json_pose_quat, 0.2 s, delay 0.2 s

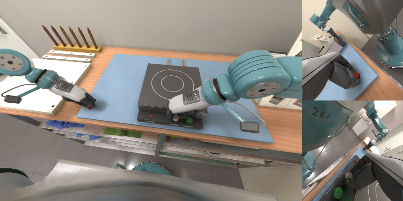R 335 -57 68, 11 1 -99, -8 100 0, 8, tips 16 30 124, 15 61 126, 7 45 63. L 359 304 28, 11 -1 -99, 3 100 0, 10, tips 15 -29 125, 15 -65 125, 6 -43 74. Base. Camera 168 9 392, 57 7 -82, 13 -99 0
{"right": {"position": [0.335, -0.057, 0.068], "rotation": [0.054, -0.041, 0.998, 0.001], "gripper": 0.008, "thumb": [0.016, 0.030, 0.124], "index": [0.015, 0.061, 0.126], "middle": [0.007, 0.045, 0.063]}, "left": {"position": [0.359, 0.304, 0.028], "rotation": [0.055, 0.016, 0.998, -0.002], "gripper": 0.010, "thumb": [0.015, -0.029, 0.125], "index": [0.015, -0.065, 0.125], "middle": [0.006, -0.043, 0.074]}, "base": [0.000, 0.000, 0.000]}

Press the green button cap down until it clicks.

{"right": {"position": [0.334, -0.057, 0.062], "gripper": 0.000, "thumb": [0.016, 0.038, 0.122], "index": [0.016, 0.053, 0.124], "middle": [0.007, 0.045, 0.064]}, "left": {"position": [0.360, 0.304, 0.028], "gripper": 0.000, "thumb": [0.016, -0.037, 0.123], "index": [0.016, -0.058, 0.124], "middle": [0.006, -0.043, 0.073]}}
